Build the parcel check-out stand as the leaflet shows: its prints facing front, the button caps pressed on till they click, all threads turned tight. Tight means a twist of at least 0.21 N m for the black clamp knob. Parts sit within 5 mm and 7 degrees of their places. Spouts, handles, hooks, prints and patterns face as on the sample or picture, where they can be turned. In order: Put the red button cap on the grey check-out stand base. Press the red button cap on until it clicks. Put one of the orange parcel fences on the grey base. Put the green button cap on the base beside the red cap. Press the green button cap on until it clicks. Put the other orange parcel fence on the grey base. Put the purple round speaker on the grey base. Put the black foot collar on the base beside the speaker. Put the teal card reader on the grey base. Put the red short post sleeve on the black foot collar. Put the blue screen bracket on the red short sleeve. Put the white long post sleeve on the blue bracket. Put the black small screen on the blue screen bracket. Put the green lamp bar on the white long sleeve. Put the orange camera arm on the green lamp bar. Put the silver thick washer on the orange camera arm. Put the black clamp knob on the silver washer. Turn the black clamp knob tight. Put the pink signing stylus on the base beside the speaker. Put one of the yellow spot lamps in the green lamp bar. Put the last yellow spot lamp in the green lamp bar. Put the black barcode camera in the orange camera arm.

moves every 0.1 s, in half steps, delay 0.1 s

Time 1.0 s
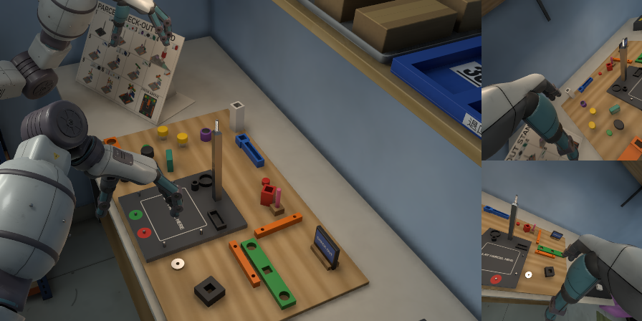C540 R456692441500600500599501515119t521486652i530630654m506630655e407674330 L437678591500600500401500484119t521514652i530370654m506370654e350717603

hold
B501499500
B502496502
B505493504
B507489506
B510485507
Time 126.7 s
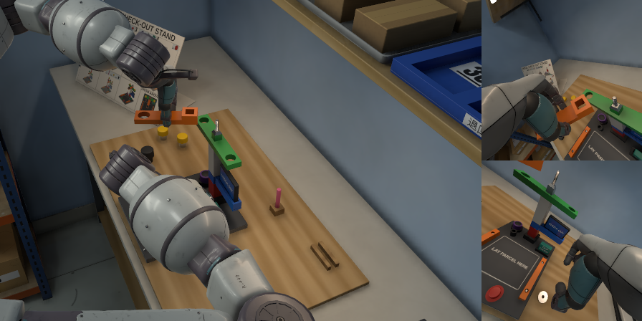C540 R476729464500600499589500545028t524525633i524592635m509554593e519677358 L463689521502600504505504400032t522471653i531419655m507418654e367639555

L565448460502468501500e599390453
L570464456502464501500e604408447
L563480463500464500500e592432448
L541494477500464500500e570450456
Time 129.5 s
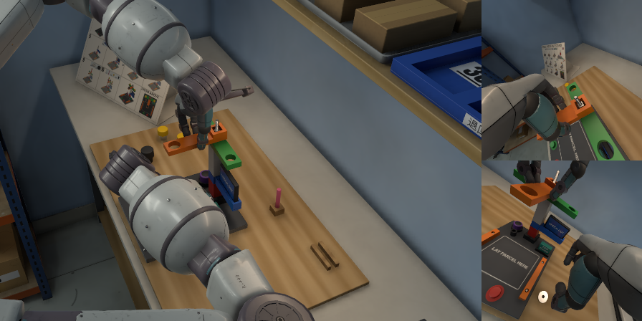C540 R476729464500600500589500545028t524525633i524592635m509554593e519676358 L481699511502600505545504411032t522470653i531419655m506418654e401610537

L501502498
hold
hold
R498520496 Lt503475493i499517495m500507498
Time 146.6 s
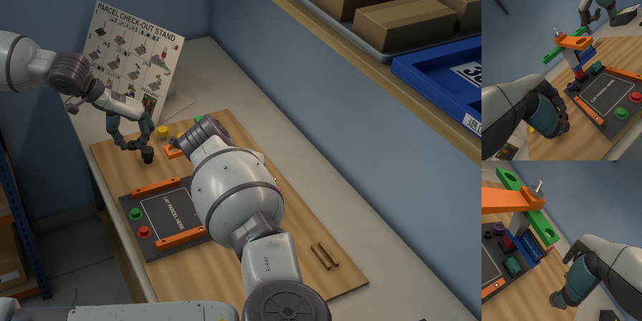C540 R514717474513598487565501576049t521511653i522607655m509554593e521658350 L437722533505600502402505480022t522465653i530423654m506422655e294661540

R539514508493468487500t500510500i500489500 L569414478
R532514508493468487500t500509500i500489500 L573418476i499508498
R528514510493466487500t500509500i501489500e500492490 L574422477
R525514510496466486500t500509500i501489500e500492490 L577426477
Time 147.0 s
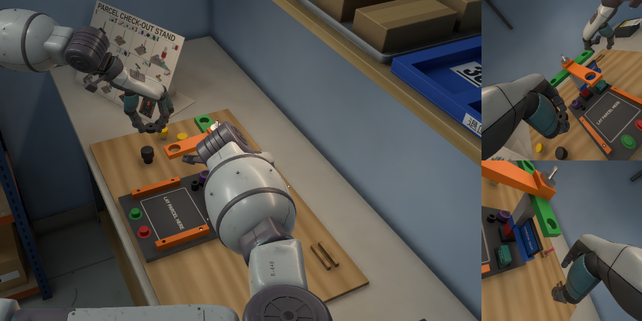C540 R522720476526595486545501589030t521523653i522593655m509554593e522658348 L452704529505600501402505479021t522464653i530423655m505422655e309656548

R525514510497466485500t500509500i501495500e500496487 L580426477e594456526
R522514507497466485500t500502500i500495500 L582428473e598452522
R521512509498466486500t500503500i500496500 L582428473e596454517
R521514509498468486500t500500499i500498500 L585438473t500490498i500505499m501505498e598456512
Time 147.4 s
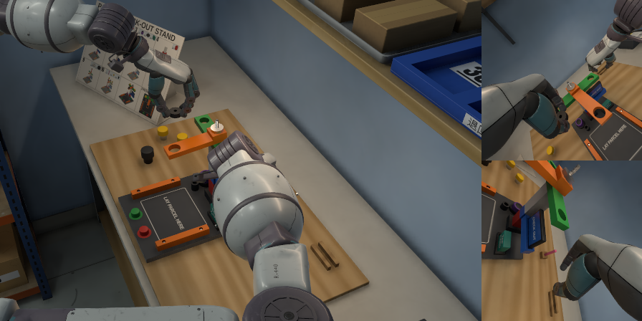C540 R528723479540591491521500598018t521531653i523585655m509554593e521656346 L469688523505600501402505480021t521464653i529423655m505422655e330647553

R520514511500468484500t501506499i501495499m500500498 L590444474e603456505
R518512512501466486500t500502500i500499500m499500500 L592464474i500505498e601460501
R518518512501466486500t500502500i500497500 L585492470i500506498e591472498
R520514513502466484500t500505499i501494499m500500498 L556516478t500488497
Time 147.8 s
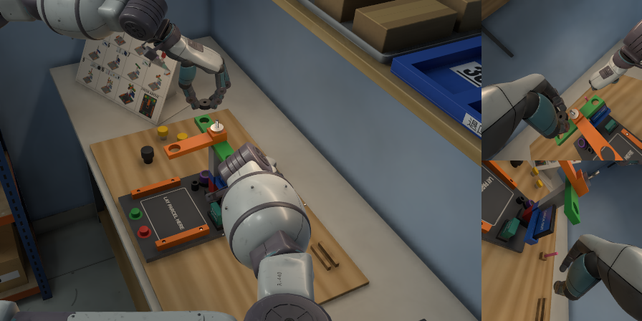C540 R533726481550586502496500600013t522534653i523581654m508554592e522657344 L488678518505600501402505480022t521465654i529423655m506422655e352638555

R518514516504466485500t500499500i499500500m500500501 L522534492t500486496i500507498
R514514521504466485500t500499500i500502500 L502526501m500506498
R510514529504466485500 L496510502
R509516543506466487500t500499501
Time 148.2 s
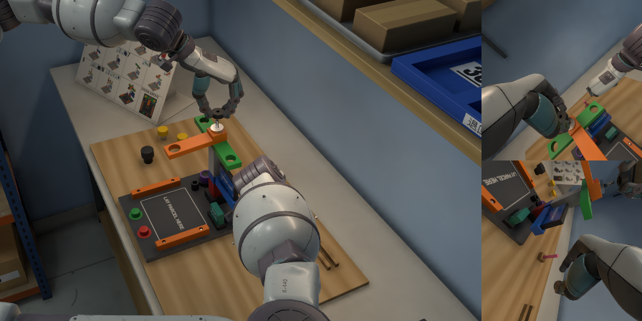C540 R537729485557581516474500597011t522535653i523580654m508554592e522657342 L494683516505600501402505479022t521464653i530424655m506422655e360637555

R503520554507468488500e499490540
R494520562507468488500
R483514563508466486500
R480510551510466487500
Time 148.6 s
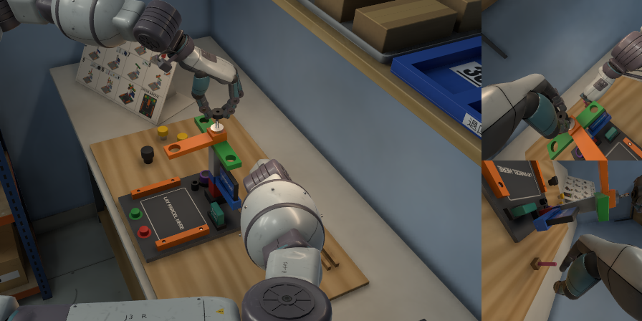C540 R537733499559573536448500586013t522534653i523581654m508554593e521655350 L494683516505600502402505480022t521464653i530424655m506422655e359637555

R484508533509468489500
R491504521509474492500
R496500512507482495500
hold
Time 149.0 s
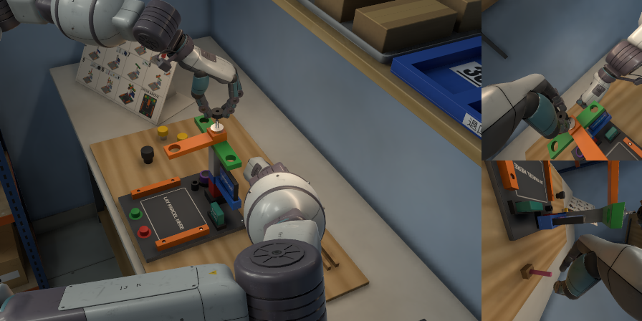C540 R534734507554565553431499573013t522534653i523581654m508554593e520646359 L494683516505600502402505480022t521464653i530424655m506422655e359637555

R499500502500498500500
hold
hold
hold
R500500500 L498502499
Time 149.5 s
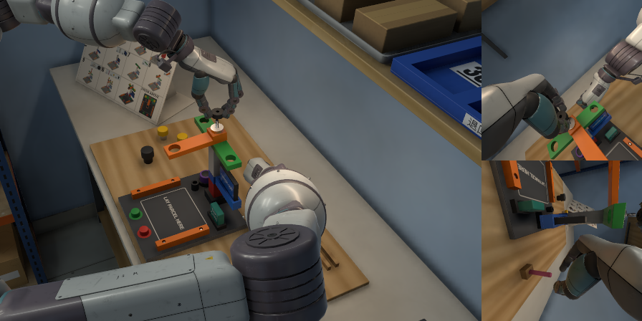C540 R534733507554565554430499571013t522534654i523581654m508554593e519641362 L494683516505600501402505480022t521464653i530424655m506422655e359637555

L498506499500498500500
L498508499
L500510500
L500512500
